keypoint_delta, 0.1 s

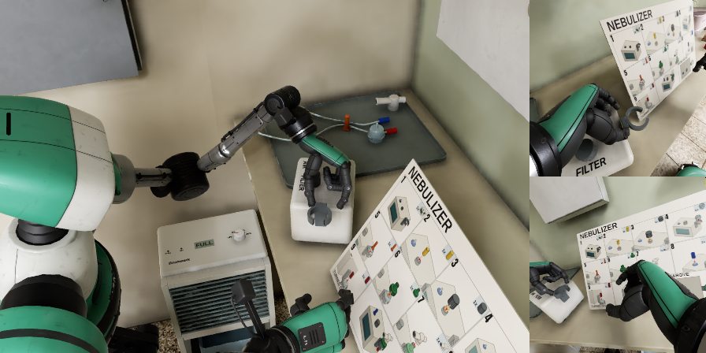R 51 724 557, 14 52 84, 98 -20 -4, 28, tips 15 17 125, 15 76 125, 6 44 74, -10 40 66, -21 39 60. L 77 736 803, -10 86 -50, -98 -1 19, 27, tips 15 -16 125, 15 -72 125, 6 -43 74, -10 -40 66, -21 -39 59. Base. Camera 867, -4 64 77, 100 7 0

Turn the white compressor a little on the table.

R501500500495501499504500499t500500500i500500500m500500500r500500500l501500500 L506500499516501496485501502t500488498i500500500m500499500r500500500l500500500 B500500500
